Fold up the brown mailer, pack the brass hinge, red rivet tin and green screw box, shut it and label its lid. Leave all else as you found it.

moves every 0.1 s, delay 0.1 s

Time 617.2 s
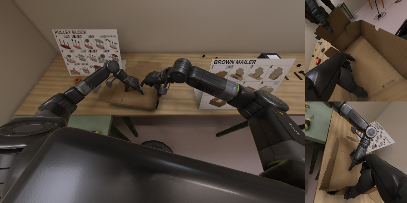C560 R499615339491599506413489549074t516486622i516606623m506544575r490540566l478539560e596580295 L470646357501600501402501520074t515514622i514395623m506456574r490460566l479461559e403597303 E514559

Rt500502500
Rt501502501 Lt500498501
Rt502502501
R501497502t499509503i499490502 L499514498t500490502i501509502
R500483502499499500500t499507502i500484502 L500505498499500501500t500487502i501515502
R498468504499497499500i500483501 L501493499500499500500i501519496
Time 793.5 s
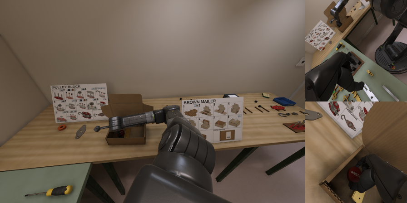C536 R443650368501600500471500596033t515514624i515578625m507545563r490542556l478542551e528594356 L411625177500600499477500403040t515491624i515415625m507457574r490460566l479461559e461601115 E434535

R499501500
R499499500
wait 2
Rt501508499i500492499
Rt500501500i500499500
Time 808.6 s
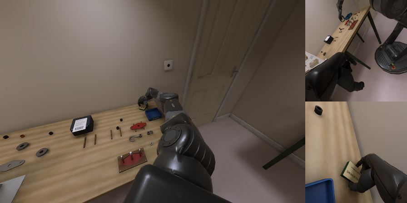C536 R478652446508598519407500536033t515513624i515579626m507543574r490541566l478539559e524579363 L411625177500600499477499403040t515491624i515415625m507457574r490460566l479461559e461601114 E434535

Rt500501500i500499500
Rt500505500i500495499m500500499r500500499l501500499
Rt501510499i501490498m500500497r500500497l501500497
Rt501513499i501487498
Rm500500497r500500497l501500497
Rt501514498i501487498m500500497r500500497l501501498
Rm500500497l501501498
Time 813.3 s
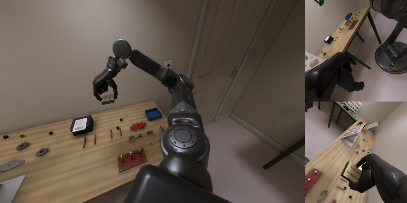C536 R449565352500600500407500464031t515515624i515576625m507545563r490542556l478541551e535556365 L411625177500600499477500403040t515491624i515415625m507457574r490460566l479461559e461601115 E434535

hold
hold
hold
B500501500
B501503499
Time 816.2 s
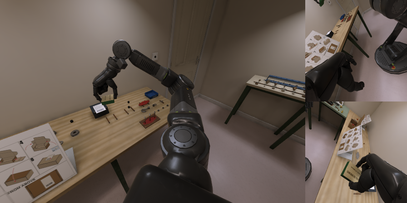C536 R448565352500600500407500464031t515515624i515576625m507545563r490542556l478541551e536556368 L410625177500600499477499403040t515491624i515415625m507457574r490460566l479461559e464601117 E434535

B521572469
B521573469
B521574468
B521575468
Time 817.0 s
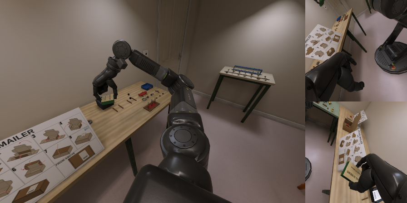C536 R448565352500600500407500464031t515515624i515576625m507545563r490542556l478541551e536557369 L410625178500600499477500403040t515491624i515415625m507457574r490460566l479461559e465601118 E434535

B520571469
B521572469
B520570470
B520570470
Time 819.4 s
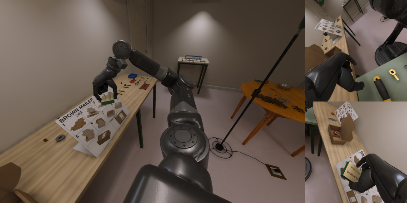C536 R449565352500600500407500464031t515515624i515576625m507545563r490542556l478541551e536557366 L411625178501600500477500403040t515491624i515415625m507457574r490460566l479461559e462601116 E434535

B502509496
B501505498
hold
hold
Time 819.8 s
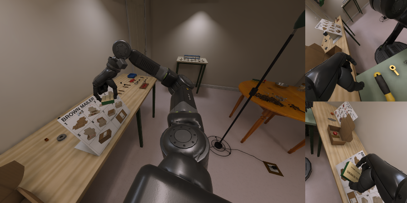C536 R449565352500600500407500464031t515515624i515576625m507545563r490542556l478541551e536557365 L411625178500600500477500403040t515491624i515415625m507457574r490460566l479461559e461601115 E434535

hold
E509501
E530503
E560507
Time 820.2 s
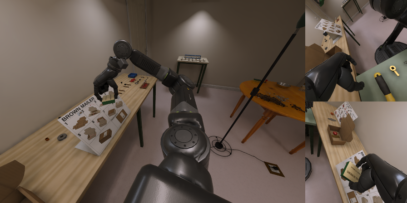C536 R453565354500600500406500467031t515515624i515576625m507545563r490542556l478541551e540556363 L409625181500600499474500404040t515491624i515415625m507457574r490460566l479461559e457601116 E436536

E592510
E621513
E644515
E657517
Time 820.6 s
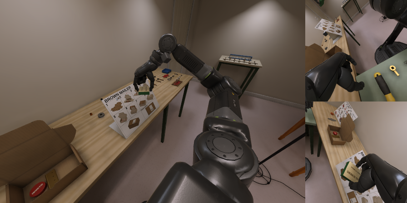C538 R500564364500600500400500503031t515515624i515576625m507545563r490542556l478541551e585556341 L397624218500600499441500420040t515491624i515415625m507457574r490460566l479461559e418600141 E457538

E662517
E657517
E643515
E620513
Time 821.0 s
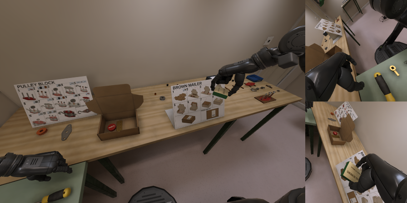C542 R583563337500600500424500565031t515515624i515576625m507545563r490542556l478541551e636554266 L411623288500600499403500474040t515491624i515415625m507457574r490460566l479461559e380599213 E496542

E589510
E555506
hold
hold
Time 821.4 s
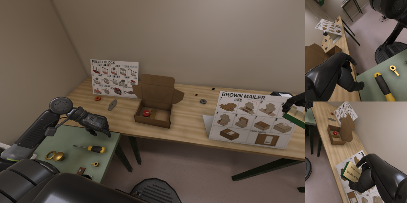C545 R616562300500600500453500588031t515515624i515576625m507545563r490542556l478541551e639554216 L438622317499600500401500511040t515491624i515415625m507457574r490460566l479461559e382598260 E517544

hold
hold
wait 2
R480511516500505499500
R459524531500509497500
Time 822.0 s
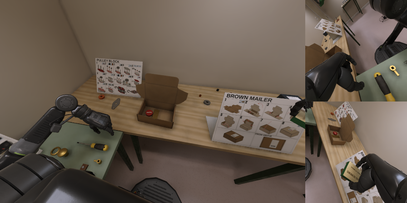C545 R617562298500600500455500589031t515515624i515576625m507545563r490542556l478541551e638554213 L440622319499600500401500513040t515491624i515415625m507457574r490460566l479461559e382598262 E518544

R446532540500511496500
R445531541501511496500
R446531540501512497500
R448530539501512497500
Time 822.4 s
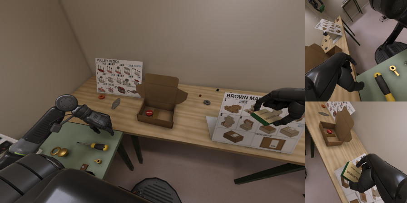C545 R599573311504600500467502594031t515515624i515576625m507545563r490542556l478541551e638558227 L440622319499600500401500513040t515491624i515415625m507457574r490460566l479461559e382598262 E518544

R448531538501512497500e483513562
R447531539501512497500e477513564
R448530538501512497500e471512563
R448531538501512496500
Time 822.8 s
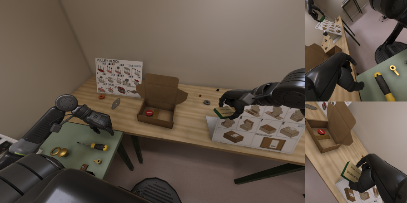C545 R578586326508600499483502599031t515515624i515576625m507545563r490542556l478541551e632564251 L440622319499600500401499513040t515491624i515415625m507457574r490460566l479461559e382598262 E518544

R448530538501512496500
R449530538501511497500
R449530538500511497500
R449532538500512496500
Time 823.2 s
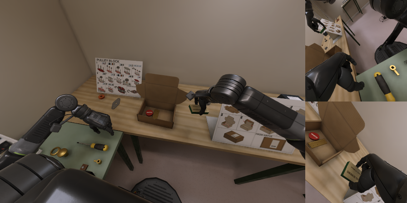C545 R557598341513599498499502600031t515515624i515576625m507545563r490542556l478541551e616569275 L440622318499600499401500513040t515491624i515415625m507457574r490460566l479461559e382598262 E518544

R449531537501512496500
R450531537501512497500e435507534
R449531538501512497500
R454528535501511497500e432499523
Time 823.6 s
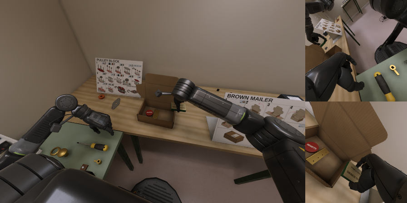C545 R536611357517598496516501599031t515515624i515576625m507545563r490542556l478541551e591574292 L440622318499600499401500513040t515491624i515415625m507457574r490460566l479461559e383598262 E518544

R470518521501507498500e453498514
R490506508e482497505
hold
hold
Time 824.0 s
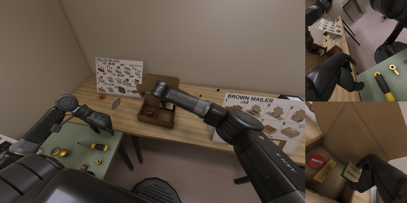C545 R523619366520598495526500597031t515515624i515576625m507545563r490542556l478541551e573574298 L440622318500600499401500513040t515491624i515415625m507457574r490460566l479461559e384598261 E518544

hold
R500499500
R499502500
R500516500e497503500
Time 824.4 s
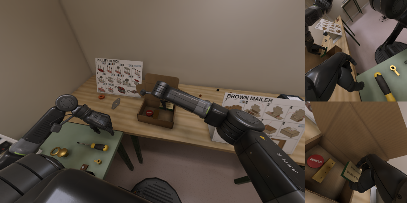C545 R523619366520598495526500597031t515515624i515576625m507545563r490542556l478541551e572574298 L440622318499600499401500513040t515491624i515415625m507457574r490460566l479461559e383598262 E518544

R501533499e496510498
R502542499
R501543499
R501543500500500500500
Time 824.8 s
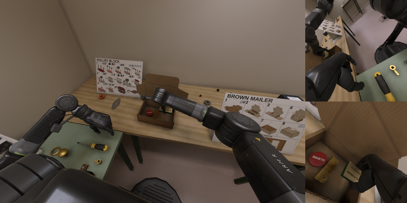C545 R523630366520598495526500597031t515515624i515576625m507545563r490542556l478541551e571577297 L440622318500600499401500513040t515491624i515415625m507457574r490460566l479461559e383598262 E518544

R500541499
R500530499
R500516499
R501505499
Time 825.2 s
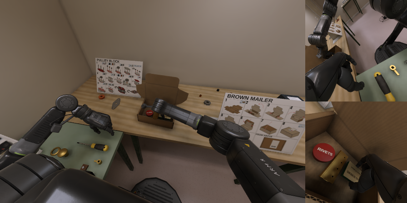C545 R523646366520598494526500597031t515515624i515576625m507545563r490542556l478541551e568585294 L440622318500600499401500513040t515491624i515415625m507457574r490460566l479461559e383598262 E518544

hold
hold
hold
hold
hold
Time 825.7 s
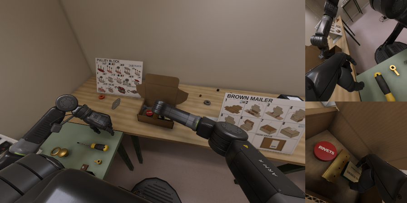C545 R523648366520598495526500597031t515515624i515576625m507545563r490542556l478541551e568586294 L440622318500600499401500513040t515491624i515415625m507457574r490460566l479461559e383598262 E518544

R501498499
R501498498
R501498498
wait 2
R501499499t501508499i501492499 L508488525503490496500t500496500i500504500
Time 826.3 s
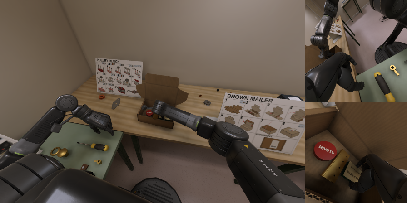C545 R523648366520598495526500597031t515515624i515576625m507545563r490542556l478541551e568586294 L440622318500600499401500513040t515491624i515415625m507457574r490460566l479461559e383598262 E518544

R501496499t500501500i500499500 L515477550506479491500t500495500i500505500
R501481500t500499500i500501500e504489504 L518471564507473489500t500498500i500502500
R501463500t500499500i500502500e507480507 L519472566507473488500t500498500i500503500
R501452500t500498500i500502500 L519471566507473488500t500492500i500508500m500500498r500499498l500500499
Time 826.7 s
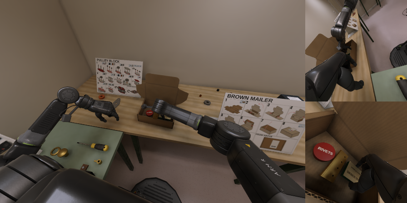C545 R523643366520598495526500597033t515513624i515578625m507545563r490542556l478541551e569585294 L446614338510599507401511487035t515487624i515419625m507457574r490460566l479461559e384598270 E518544

R501451499t500498500i500502500 L519471565508472488500t500499500i500502500m499500500r499500500l500500501
R501451499t500493500i500508500m500499505r500500503l500500503 L519471564508472489500i500498500r500500501
R500454498t500495500i500507500m500498507r500499504l500499503e503473507 L520472564508472489500t500504500m500500501r500500501e521507533
R501469499m500498507r500498508l501498506e502478506 L521474566509472488500e528511534
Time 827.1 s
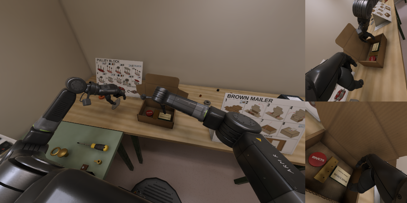C545 R523624366520598495526500597040t515509624i515583625m507544565r490542558l478541553e572576297 L453603364519596522416527454031t515485624i515421625m506457574r490460566l479461560e389598283 E518544

Rm500500506r500499505 L522479566509471488500e535516533
R501498499m500501505r500499504l501499504 L522488567509471488500e543520531
Rr500500502 L523498567509471488500e552524528
Rr500500502l500500502 L523511565509471488500e561528523
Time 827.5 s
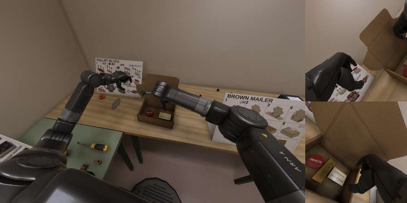C545 R523619366520598495526500597043t515507624i515586625m507543573r490540564l479539558e573571298 L461597392522589540445545430034t515487624i515420625m506457574r490460566l479461560e402603297 E518544

L522519560508473489500
Rr500500501 L516516538506483493500
L508507514503493497500
L501500500
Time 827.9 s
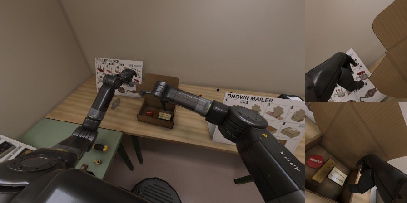C545 R523619366520598494526500597043t515507624i515586625m507543574r490540566l479539560e572571298 L467602413519582554473557422034t515487624i515420625m506457574r490460566l479461560e423612304 E518544

hold
hold
hold
L502499499
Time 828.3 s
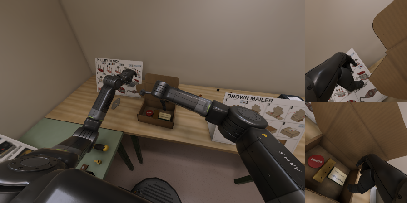C545 R523619366520598495526500597043t515507624i515586625m507543574r490540566l479539560e573571298 L468602413519582554474557422034t515487624i515420625m506457574r490460566l479461560e425612304 E518544

R502500499 L503498498
hold
hold
hold
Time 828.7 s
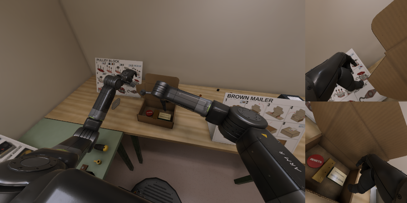C545 R523619366520598495526500597043t515507624i515586625m507543574r490540566l479539560e573571298 L468602413519582554474557422034t515487624i515420625m506457574r490460566l479461560e425612304 E518544

Re498506499
Re494520496
Re490532493
Re486536491
Re483535489
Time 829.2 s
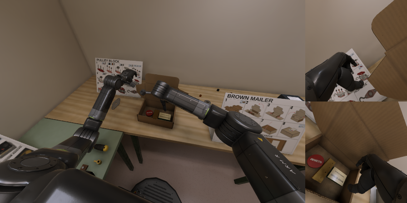C545 R523619366520598495526500597043t515507624i515586625m507543574r490540566l479539560e571578296 L468602413519582554474557422034t515487624i515420625m506457574r490460566l479461560e425612304 E518544

Re480533488
Re477530488
R501500498e475528487
Re472525487 L501498498
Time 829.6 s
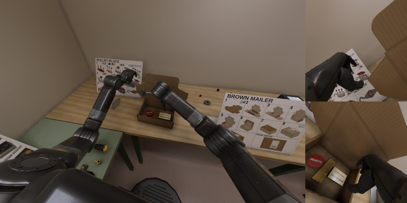C545 R523619366520598494526500597043t515507624i515586625m507543574r490540566l479539560e564591292 L468602413519582554474557422034t515487624i515420625m506457574r490460566l479461560e425612304 E518544

Re470523486
Re468520486
Re473513489
hold
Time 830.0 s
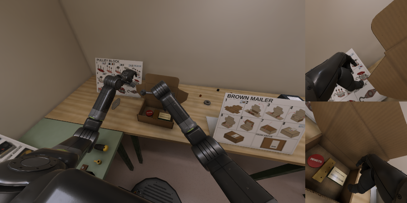C545 R523619366520598494526500597043t515507624i515586625m507543574r490540566l479539560e553601286 L468602412519582554474557422034t515487624i515420625m506457574r490460566l479461560e425612304 E518544

hold
hold
R500485495513499498500t500496500i500504500e518506497
R498471492527497496500t500490500i500510500e537509495
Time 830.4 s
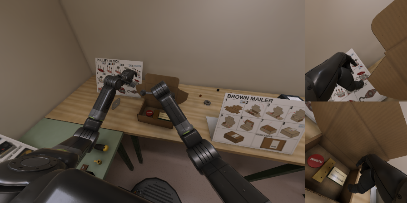C545 R523619366520598495526500597043t515507624i515586625m507543574r490540566l479539560e549602284 L468602413519582554474557422034t515487624i515420625m506457574r490460566l479461560e425612304 E518544

R497465490534496496500t500485500i500514500e548505496
R498465492534496497500t500485498i500515498e548494501
R499467496533496497500t500490498e543486504
R500468501534496496500e533489502
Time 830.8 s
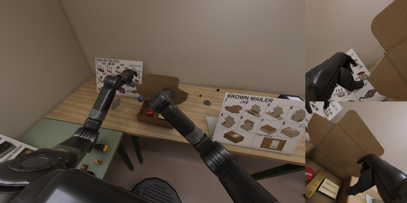C545 R522607365524591535521460589066t515492624i515602625m507543574r490540566l479539560e566604284 L468602412519582554474557422034t515487624i515420625m506457574r490460566l479461560e425612304 E518544

R501468506534496496500e523495498
R502468509534496496500e516499497 L500499499
R504467514534497496500e512497498
R505471518532497497500e508495501
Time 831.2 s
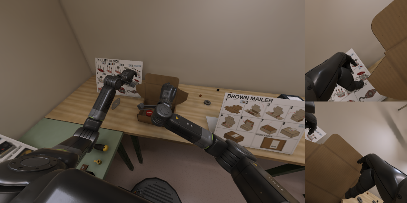C545 R522593368525563573513423562070t515488623i515602625m507543574r490540566l479539560e577601283 L468602413519582554474557422034t515487624i515420625m506457574r490460566l479461560e425612304 E518544

R508484527521498498500e502492505
R510499532509499499500e498492507
R507512523
R503520508
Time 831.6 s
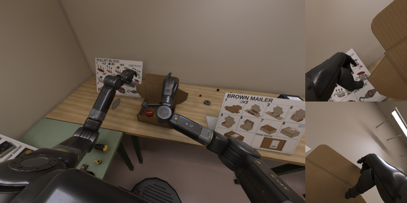C545 R525585380524537589509407536070t515487623i515602625m507543574r490540566l479539560e578598285 L468602413519582554474557422034t515487624i515420625m506457574r490460566l479461560e425612304 E518544

R499516493
R498509485
R497508482i501497501
R497509483
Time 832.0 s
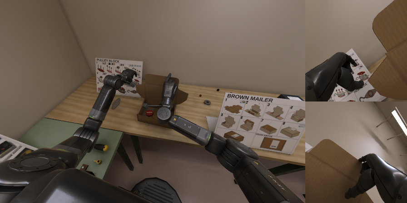C545 R525590380524536590509407535074t515487623i515609622m507543574r490540566l479539560e578600284 L468602413519582554474557422034t515487624i515420625m506457574r490460566l479461560e425612305 E518544

R497512482i501495502
R497516482i500493503e502508492
R497522481498500500500i500490504e502509491
R497527482i500487505
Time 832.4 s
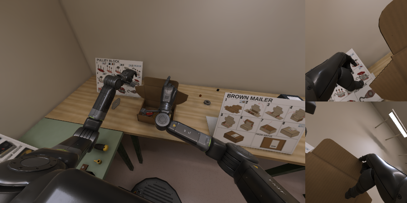C545 R523592373524536590509407534076t515487623i515614620m507543574r490540566l479539560e578603281 L468602413519582554474557422034t515487624i515420625m506457574r490460566l479461560e425612305 E518544

R498532485i501483507
R499537488i501477509
R501538494i501474510e495517486
R502533498i501481506e495513489
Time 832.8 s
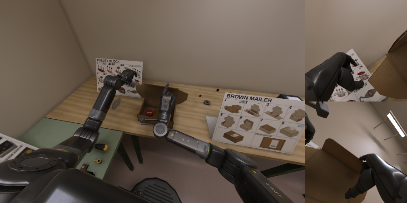C545 R521602366524536590509407535075t515487623i515610622m507543574r490540566l479539560e578608278 L468602413519582554474557422034t515487624i515420625m506457574r490460566l479461560e425612305 E518544

R503529502
R503524502
R500507494i500494501
R499490482i500497501
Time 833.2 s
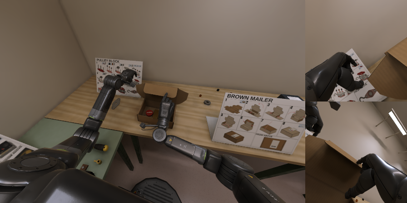C545 R521613366524536590509407535068t515487623i516598626m507543574r490540566l479539560e576612274 L468602413519582554474557422034t515487624i515420625m506457574r490460566l479461560e425612305 E518544

R506481467i500499500
R515481459i499504499e525503485
R515487469i499506498
Ri499508498
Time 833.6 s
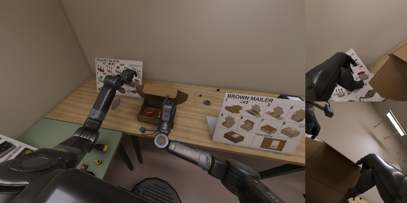C545 R523608356524537590509407536067t515487623i516595627m507543574r490540566l479539560e582614269 L468602413519582554474557422034t515487624i515420625m506457574r490460566l479461560e425612304 E518544

Ri500508498
Ri500508498
hold
hold
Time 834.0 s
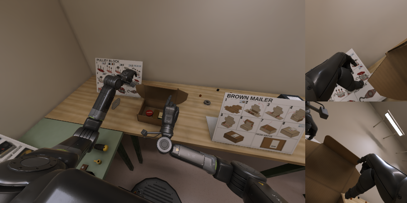C545 R524607353524538590509407536072t515487623i515604624m507543574r490540566l479539560e584613268 L468602413519582554474557422034t515487624i515420625m506457574r490460566l479461560e425612304 E518544

hold
R501498497
hold
hold
